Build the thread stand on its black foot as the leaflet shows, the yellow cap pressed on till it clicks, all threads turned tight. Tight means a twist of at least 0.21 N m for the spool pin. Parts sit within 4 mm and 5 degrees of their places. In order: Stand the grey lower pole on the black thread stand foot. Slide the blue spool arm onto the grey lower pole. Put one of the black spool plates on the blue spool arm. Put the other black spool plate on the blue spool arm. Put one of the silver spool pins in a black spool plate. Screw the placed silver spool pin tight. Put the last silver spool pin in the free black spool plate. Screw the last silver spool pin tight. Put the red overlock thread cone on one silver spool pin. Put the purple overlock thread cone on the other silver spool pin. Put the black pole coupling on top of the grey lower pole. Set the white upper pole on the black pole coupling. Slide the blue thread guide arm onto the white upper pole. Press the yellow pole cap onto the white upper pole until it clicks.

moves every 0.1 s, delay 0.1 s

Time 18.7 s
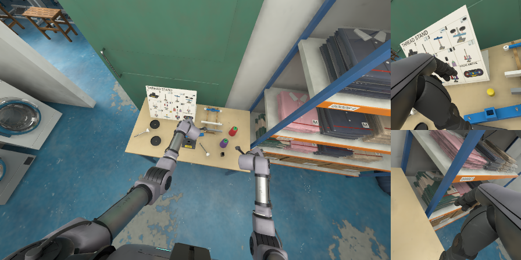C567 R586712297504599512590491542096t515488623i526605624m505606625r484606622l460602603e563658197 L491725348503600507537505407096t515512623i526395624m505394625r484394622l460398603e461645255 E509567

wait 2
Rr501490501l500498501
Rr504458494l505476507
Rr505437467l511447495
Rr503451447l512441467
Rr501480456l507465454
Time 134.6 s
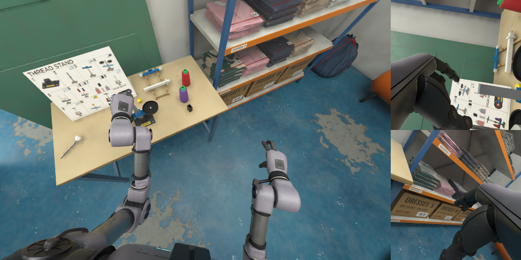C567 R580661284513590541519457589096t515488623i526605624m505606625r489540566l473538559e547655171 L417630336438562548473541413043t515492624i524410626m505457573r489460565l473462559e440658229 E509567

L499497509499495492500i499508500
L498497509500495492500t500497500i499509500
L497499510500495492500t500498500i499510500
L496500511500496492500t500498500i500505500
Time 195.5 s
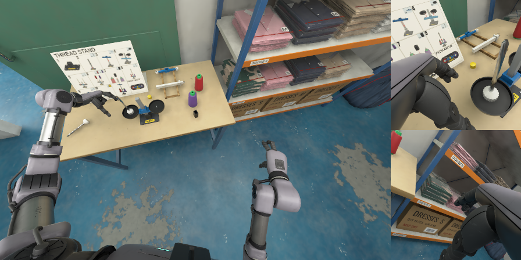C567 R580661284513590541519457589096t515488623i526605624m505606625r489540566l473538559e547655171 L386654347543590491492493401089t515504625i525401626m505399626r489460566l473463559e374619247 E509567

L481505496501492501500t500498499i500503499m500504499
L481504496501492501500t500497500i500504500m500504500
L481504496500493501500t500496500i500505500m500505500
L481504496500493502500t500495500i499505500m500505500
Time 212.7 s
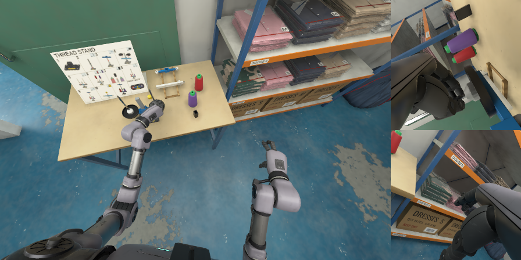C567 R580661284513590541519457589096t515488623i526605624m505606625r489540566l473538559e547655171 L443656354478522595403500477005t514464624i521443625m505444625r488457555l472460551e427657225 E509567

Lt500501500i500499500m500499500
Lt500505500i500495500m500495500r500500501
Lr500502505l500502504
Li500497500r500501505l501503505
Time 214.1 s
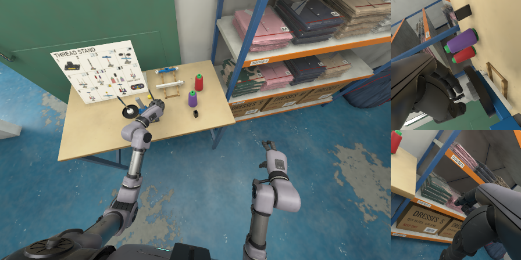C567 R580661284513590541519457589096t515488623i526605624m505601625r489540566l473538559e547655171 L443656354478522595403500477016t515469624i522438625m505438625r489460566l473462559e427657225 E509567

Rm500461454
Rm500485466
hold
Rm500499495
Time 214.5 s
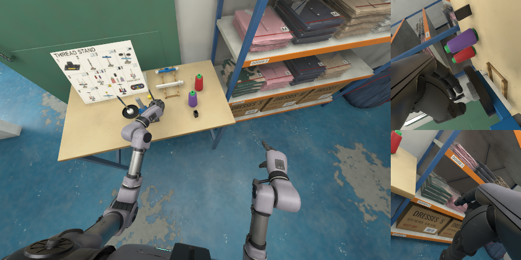C567 R580661284513590541519457589072t515488623i526605624m505545579r489540566l473538559e547655171 L443656354478522595403500477016t515469624i522438625m505438625r489460566l473462559e427657225 E509567

hold
hold
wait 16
L501498494t500502500i500498500m500497500
L503496486m500498500
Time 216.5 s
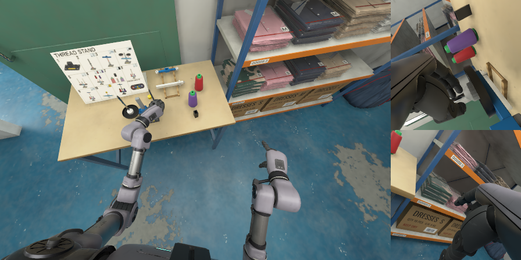C567 R580661284513590541519457589071t515488623i526605624m505544574r489540566l473538559e547655171 L443656354478522595403500477016t515469624i522438625m505438625r489460566l473462559e427657225 E509567

L505495478t500504500i500496500m500496500
L506494472499499498500
L504496469496495492500
L500498470493491485500
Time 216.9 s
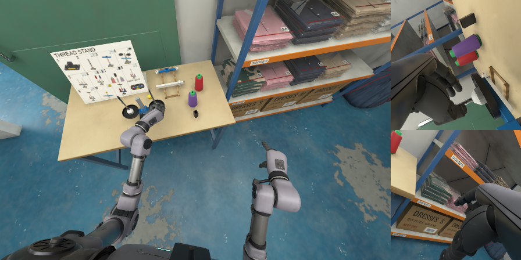C567 R580661284513590541519457589071t515488623i526605624m505544574r489540566l473538559e547655171 L445654345478523595403501477023t515472624i522434625m505434625r489460566l473462559e429658217 E509567

L497500473490488479500
L495502477489486477500
L495503482490487479500
L496503485492488482500
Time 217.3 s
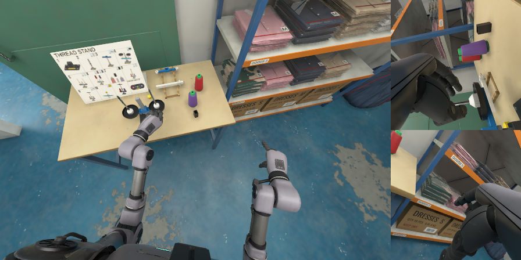C567 R580661284513590541519457589071t515488623i526605624m505544574r489540566l473538559e547655171 L444654333472543586412523459025t515473624i522433625m505433625r489460566l473462559e435658206 E509567

L496502485492489483500
L496502485492490484500
L494502484492489483500
L494502484491488481500
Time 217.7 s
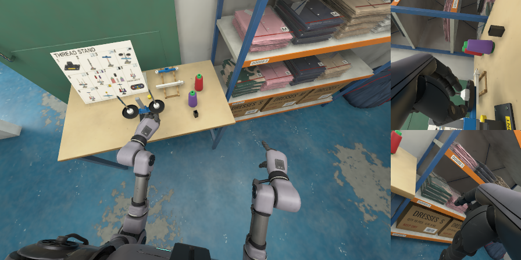C567 R580661284513590541519457589071t515488623i526605624m505544574r489540566l473538559e547655171 L442656326472561574428538442025t515473624i522433625m505433625r489460566l473462559e439658200 E509567

L495503485491489482500
L495502486493491485500
L494503484492489482500
L493503482490487480500
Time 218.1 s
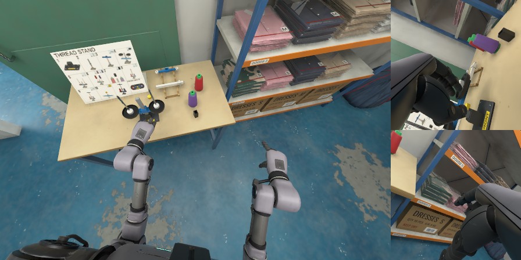C567 R580661284513590541519457589071t515488623i526605624m505544574r489540566l473538559e547655171 L440658318480576562451547426025t515473624i522433625m505433625r489460566l473462559e439657196 E509567

L493504481490487479500
L493503483491488481500
L494503487493491485500
L497502491495494489500
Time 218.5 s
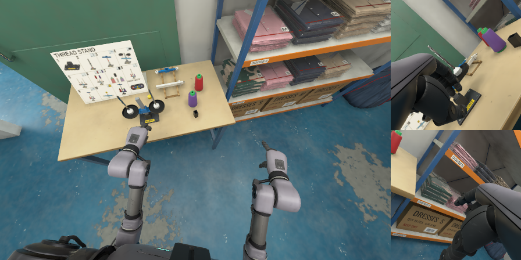C567 R580661284513590541519457589071t515488623i526605624m505544574r489540566l473538559e547655171 L438660310495588547480545413025t515473624i522433625m505433625r489460566l473462559e435656191 E509567

L499501495497497495500
L500500499
hold
hold
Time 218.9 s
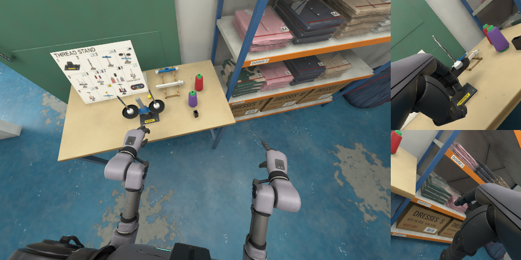C567 R580661284513590541519457589071t515488623i526605624m505544574r489540566l473538559e547655171 L437660307501590543490543410025t515473624i522433625m505433625r489460566l473462559e432655189 E509567

hold
hold
B500499503
B499497510
B498494518
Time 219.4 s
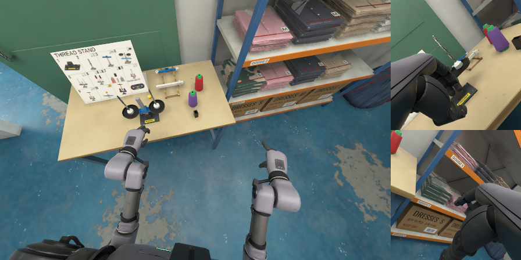C567 R580661284513590541519457589071t515488623i526605624m505544574r489540566l473538559e547655171 L437660307501590543490543410025t515473624i522433625m505433625r489460566l473462559e432655189 E509567

B498491526
B498489534
B497487541
B496484547
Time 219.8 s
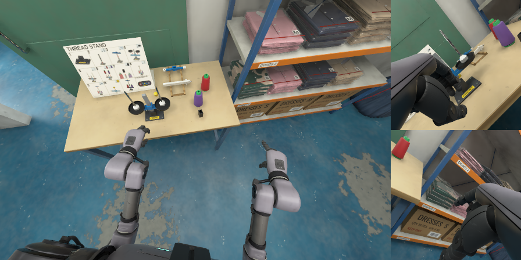C567 R580661284513590541519458589071t515488623i526605624m505544574r489540566l473538559e547655171 L437660307501590543490543410025t515473624i522433625m505433625r489460566l473462559e432655189 E509567

B496482553
B496480559
B496479564
B495478569
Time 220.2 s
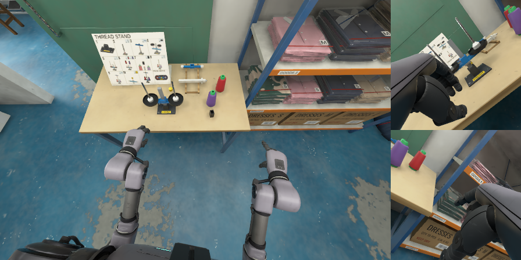C567 R580661284513590541519458589071t515488623i526605624m505544574r489540566l473538559e547655171 L437660307501590543490543410025t515473624i522433625m505433625r489460566l473462559e432655189 E509567

B495476573
B495475575
B495474579
B495474580
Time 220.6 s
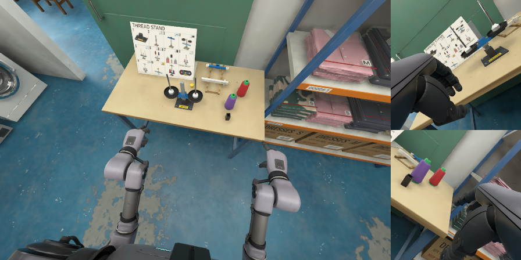C567 R580661284513591541519458589071t515488623i526605624m505544574r489540566l473538559e547655171 L437660307501590543490543410025t515473624i522433625m505433625r489460566l473462559e432655189 E509567

B495473580
B495473581
B495473581
B495473581
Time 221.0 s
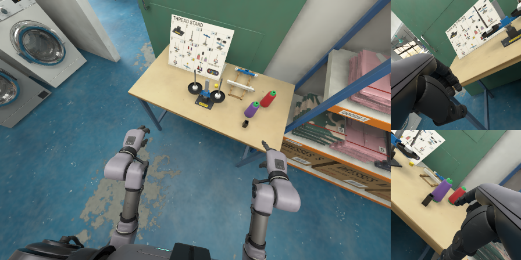C567 R580661284513591540519458589071t515488623i526605624m505544574r489540566l473538559e547655171 L437660307502590543490543410025t515473624i522433625m505433625r489460566l473462559e431655189 E509567

B495474579
B495475576
B495476573
B495477569
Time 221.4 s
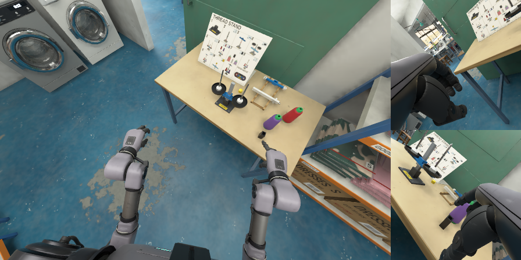C567 R580661284513591540519458589071t515488623i526605624m505544574r489540566l473538559e547655171 L437660307502590543490543410025t515473624i522433625m505433625r489460566l473462559e431655189 E509567

B495479564
B496481559
B497483551
B497485544
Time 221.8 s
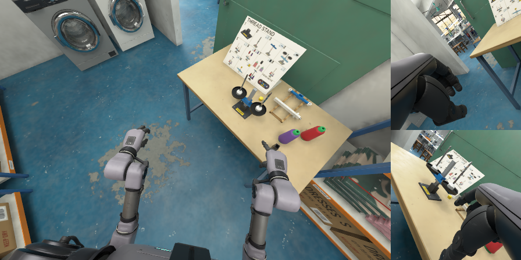C567 R580661284513591540519458589071t515488623i526605624m505544574r489540566l473538559e547655171 L437661307501590543490543410025t515473624i522433625m505433625r489460566l473462559e431655189 E509567

B497488538
B497490531
B498492524
B499495516
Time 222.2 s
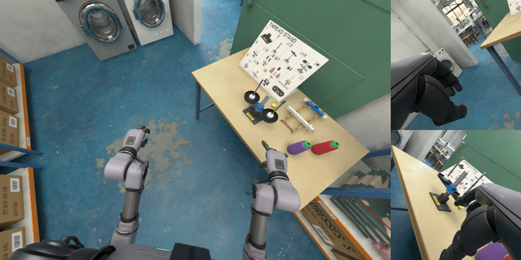C567 R580661284513590541519458589071t515488623i526605624m505544574r489540566l473538559e547655171 L437660307501590543490543410025t515473624i522433625m505433625r489460566l473462559e432655189 E509567

B499498509
hold
hold
hold
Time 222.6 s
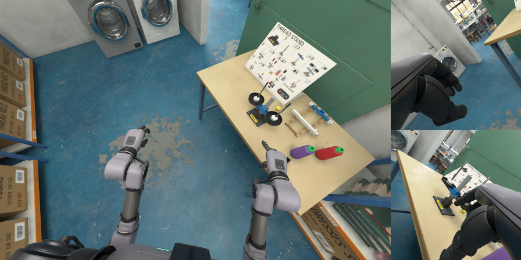C567 R580661284513590541519457589071t515488623i526605624m505544574r489540566l473538559e547655171 L437660307501590543490543410025t515473624i522433625m505433625r489460566l473462559e432655189 E509567

hold
hold
hold
hold
hold
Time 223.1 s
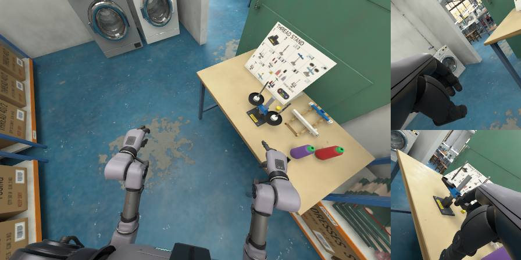C567 R580661284513590541519457589071t515488623i526605624m505544574r489540566l473538559e547655171 L437660307501590543490543410025t515473624i522433625m505433625r489460566l473462559e432655189 E509567

hold
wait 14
R504493510498497500500t500501501i500498501
R509486521496495501500t500503501i499496501
R512482527494494501500
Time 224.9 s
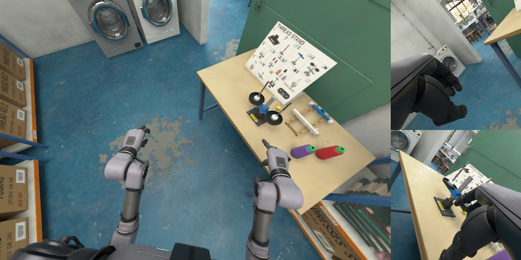C567 R581659287511591539516459590069t515489623i526604625m505544574r489540566l473538559e550656173 L437660307501590543490543410025t515473624i522433625m505433625r489460566l473462559e432655190 E509567

R510481528494493502500
R508481526494493502500t500503501
R507482524493493502500t500509502i500499500m500500499r500500499
R507482525493493502500t500503501i500505499m500500501r500500501
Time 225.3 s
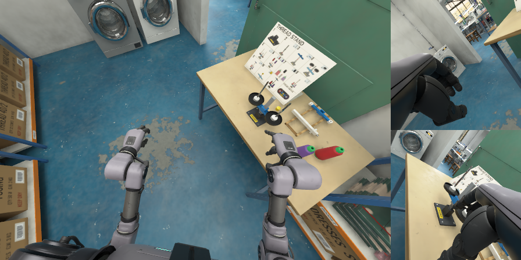C567 R585651298505595531508468594062t515493624i525597627m505544574r489540566l473538559e569656190 L437660307501590543490543410025t515473624i522433625m505433625r489460566l473462559e432655189 E509567

R507481525494493502500t500503499i500503498m500500501r500500501
R507482523494494502500i500503498
R508481521494494503500i500499499
R509481521495495503500t500503500i500498499
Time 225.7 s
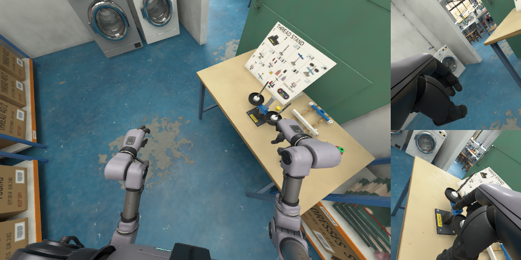C567 R588643309499598522499478598056t515498624i525595627m505544575r489540566l473538559e580652209 L437660307501590543490543410025t515473624i522433625m505433625r489460566l473462559e432655189 E509567

R511481520496496503500t500506501i500503499m500500499r500500499
R512482520496496503500t500516501i500495500m500500497r500500497l500500498
R514481520496496503500t500502500i501509498m500500499r500500499l500500501
R516482520497497503500t500500499i501507497m500500501r500500501l500500501
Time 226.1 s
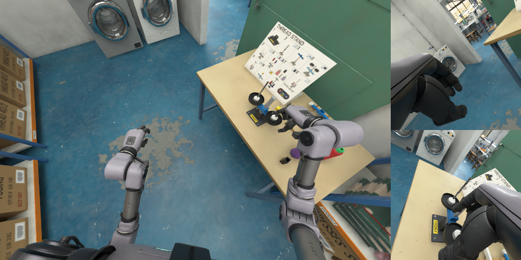C567 R593635317493599515493485599042t515508625i524587629m505544573r489540565l473538558e589644223 L437660307501590543490543410025t515473624i522433625m505433625r489460566l473462559e432655189 E509567

R517483519497497503500t500498499i501505497
R518483519497497503500t500501500i500496498
R519484520497497504500t500503500i499493499
R519486520497497504500i500496500
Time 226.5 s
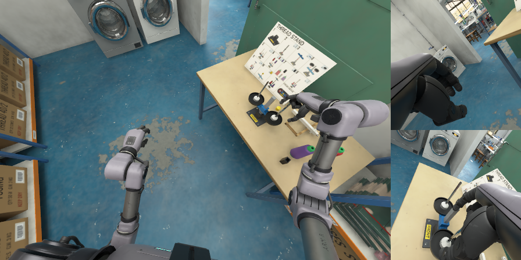C567 R600627326488599509489490599046t515506624i525591626m505544574r489540566l473538560e595634235 L437660307501590543490543410025t515473624i522433625m505433625r489460566l473462559e432655189 E509567

R521487520496497504500t500504500i500495500
R522490520496497504500i500494500
R522493521496497505500t500503500
R522499521495496506500t500503500i500495500
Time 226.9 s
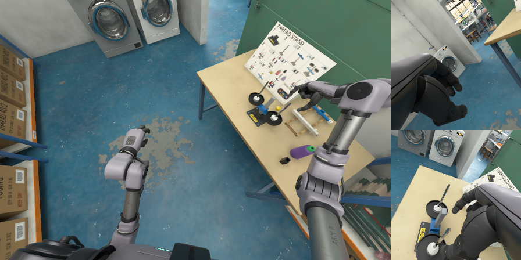C567 R610622335480598502484495599039t515510624i524584626m505544574r489540566l473538560e598623247 L437660307501590543490543410025t515473624i522433625m505433625r489460566l473462559e432655189 E509567

R521507519495495506500i500495500
R516517515495494507500t500502500i500495500
R510525509495495507500t500502500i500495500
R504531504495495506500t500503500
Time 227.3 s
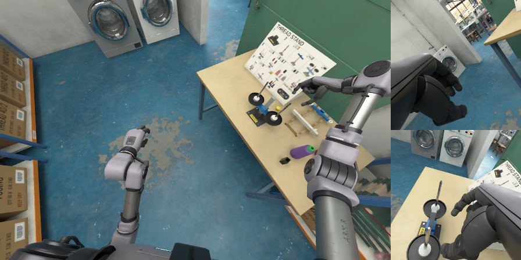C566 R617627342470595492476501597033t515513624i523578626m505544574r489540566l473538560e598608258 L437660307501590543490543410025t515473624i522433625m505433625r489460566l473462559e432655189 E509567

R499534500495495505500t500503500
R495538497496496505500t500504500i500499500
R493541495496496505500t500506499i499492499m500500499r500500499l500500499
R493534494497497504500t499500500i500499500m500499500r500499500l500500499
